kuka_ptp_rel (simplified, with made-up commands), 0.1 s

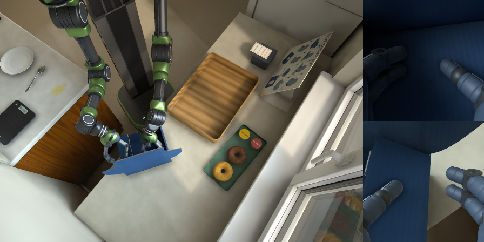R joints 33 2 110 52 -87 57, 572 -392 932, 72 -15 -68, -16 -99 5, 50, tips 0 -33 145, 12 34 147, -12 34 147. L joints -38 32 52 37 -48 68, 631 -239 823, 62 -21 -76, -45 -89 -13, 39, tips 0 28 145, 12 -28 147, -12 -28 147. Torso joints 630. Base. Camera 999 -258 2120, -32 18 -93, 56 83 -3

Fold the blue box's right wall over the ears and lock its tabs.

R: PTP_REL {A1 -1.17, A2 -0.23, A3 -1.10, A4 -2.29, A5 2.05, A6 0.57}
R: GRIP(53.5)
L: GRIP(54.4)
